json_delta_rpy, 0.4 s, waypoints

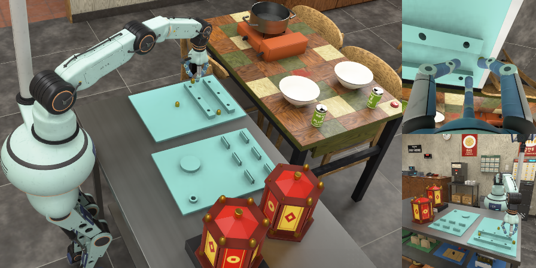R 664 212 899, 0 0 -100, 32 95 0, 38, tips 0 -27 146, 23 13 146, -24 13 146. Base. Camera -203 -1291 2186, 38 62 -69, 89 -46 8

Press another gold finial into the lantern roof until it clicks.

{"arm": {"position": {"x": -0.4, "y": -0.2, "z": 0.1}, "thumb": {"thumb_x": 0.0, "thumb_y": -0.1, "thumb_z": 0.0}, "index": {"index_x": 0.1, "index_y": 0.1, "index_z": -0.1}, "middle": {"middle_x": 0.0, "middle_y": 0.1, "middle_z": -0.1}}, "base": {"forward": 0.0, "left": 30.5, "turn_left": 0.0}}
